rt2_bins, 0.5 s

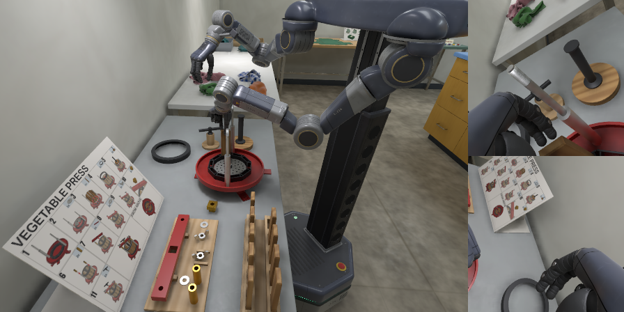R 397 -380 361, 0 0 -100, 97 26 0, 27, tips 15 26 125, 24 68 126, 6 68 125, -10 41 66, -21 39 60. L 374 -229 191, -2 0 -100, 24 97 -1, 19, tips 14 -30 124, 23 -64 125, 5 -64 126, -10 -43 58, -22 -41 52. Base. Camera 755 598 666, -38 -74 -55, -89 45 1

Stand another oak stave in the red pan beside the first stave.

0 128 128 128 128 128 128 182 128 128 128 128 128 128 128 128 128 128 128 128 128 128 128 129 166 154 132 116 158 197 128 128 128 128 128 128 129 128 128 128 129 132 128 129 131 128 128 128
